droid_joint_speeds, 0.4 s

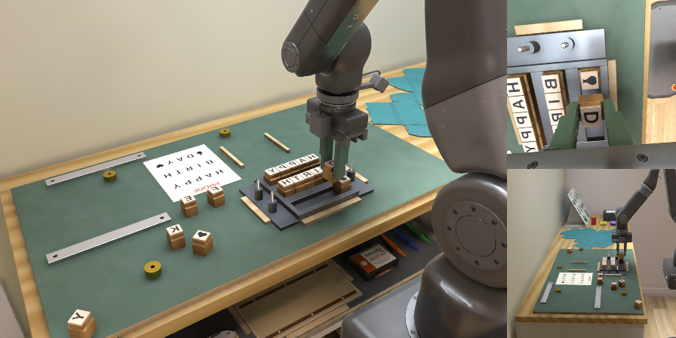R joints -2 29 113 0 39 92, 411 -52 86, 0 0 -100, -100 -1 0, 26. Torso joints 482. Base. Camera -143 423 528, 74 -42 -52, -51 -86 -3

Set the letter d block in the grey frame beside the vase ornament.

[0.00, 0.05, 0.01, 0.00, -0.06, 0.00, 1.00, 0.000, 0.000, 0.000, 0.000]
